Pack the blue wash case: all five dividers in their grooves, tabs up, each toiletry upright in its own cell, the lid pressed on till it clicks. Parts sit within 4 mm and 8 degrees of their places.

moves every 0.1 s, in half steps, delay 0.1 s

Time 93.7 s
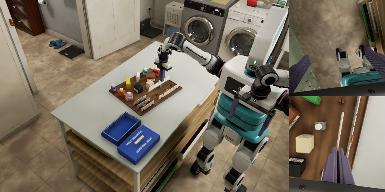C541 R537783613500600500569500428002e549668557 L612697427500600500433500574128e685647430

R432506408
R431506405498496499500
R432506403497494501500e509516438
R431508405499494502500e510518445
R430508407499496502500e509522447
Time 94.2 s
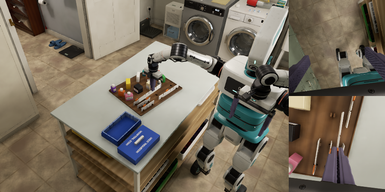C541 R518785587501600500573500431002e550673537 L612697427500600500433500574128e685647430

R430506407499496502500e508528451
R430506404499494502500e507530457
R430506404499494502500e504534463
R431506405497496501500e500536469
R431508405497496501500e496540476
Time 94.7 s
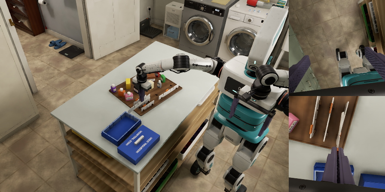C541 R499787560500600500576500435002e552681523 L612697427500600500433500574128e685647430

R430508407499494502500e493540484
R430508407499494502500
R430506407499496502500
R435506414499496502500
R444508426499496502500
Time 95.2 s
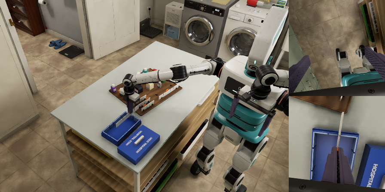C541 R480789534501600501579500438002e550695519 L612697427500600500433500574128e685647430

R462518451
R481526477
R491518495
hold
hold
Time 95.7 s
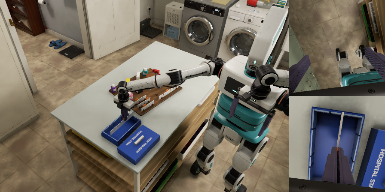C541 R473793525500600500579500439002e546705523 L612697427500600500433500574128e685647430

R500500500
hold
R500504500
R500510500
R498512499
R498510499
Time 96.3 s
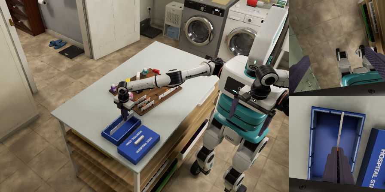C541 R473794525500600500579500439002e545706523 L612697427500600500433500574128e685647430

R500510500
R502512501
R500512500
R500512500500498500500
R500512500
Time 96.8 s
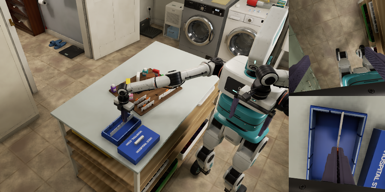C541 R473797524500600500580500439002e545708523 L612697427500600500433500574128e685647430

R500510500
R500510500
R500510500
R500512500
R500512500
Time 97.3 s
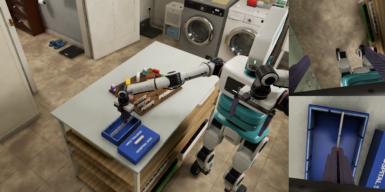C541 R473801524500600500580500440002e545710524 L612697427500600500433500574128e685647430

R500510500
R500510500
R500512500
R500512500
R500512500
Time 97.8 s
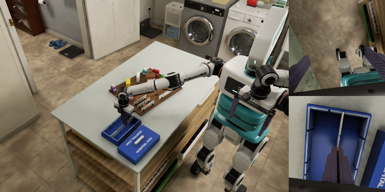C541 R473804525500600500580500440002e544712524 L612697427500600500433500574128e685647430

R500510500
R500508500500500500513
hold
R500502500
hold
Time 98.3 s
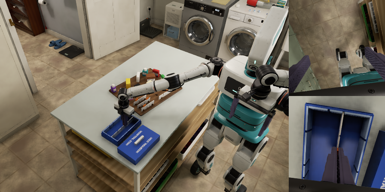C541 R473806525500600500580500440008e544714525 L612697427500600500433500574128e685647430

hold
R500500500
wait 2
R500482500
R500462500
R501438498
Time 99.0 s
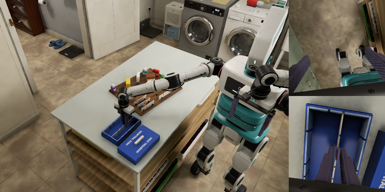C541 R473804525500600500580500440015e544713524 L612697427500600500433500574128e685647430

R501422498
R500416500e505444499
R502420501
R500438500
R500458500
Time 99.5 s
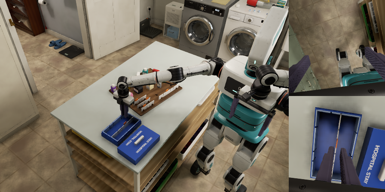C541 R473783524500600500580500440015e546700523 L612697427500600500433500574128e685647430

R499480502
hold
R500500500
hold
hold
R501502503
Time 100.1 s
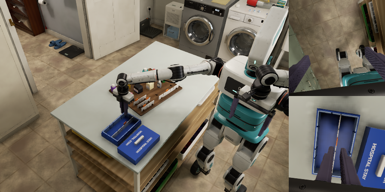C541 R473779524500600500580500440015e547697523 L612697427500600500433500574128e685647430

R500504507
R501506514503500499500
R503510523505500499500
R503512530508500498500
R505516538511500497500
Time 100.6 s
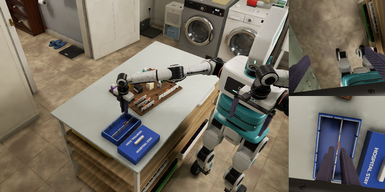C541 R474781528501600503580501440015e547698523 L612697427500600500433500574128e685647430

R506518544512500496500
R508518552515500495500e496526500
R510518560515500495500e494530499
R511518567518500494500
R514518574520500494500
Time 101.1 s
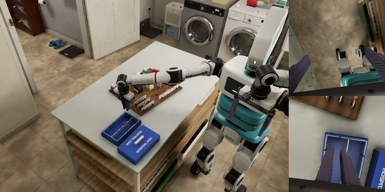C541 R476785543505599516580505440015e545703523 L612697427500600500433500574128e685648430

R515516579523500493500e496532502
R517512585524500491500e497536505
R521510590525498489500e494538506
R522504595527498490500e497540505
R523498598530498490500e499542506
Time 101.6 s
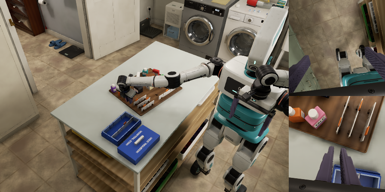C541 R480789566513592538581512443015e544712525 L612697427500600500433500574128e685648430

R524492599531498488500e498546511
R526486600533498487500e498548511
R527476598534498486500e502550513
R528466596535498484500e504554516
R528458594537498485500e507554516
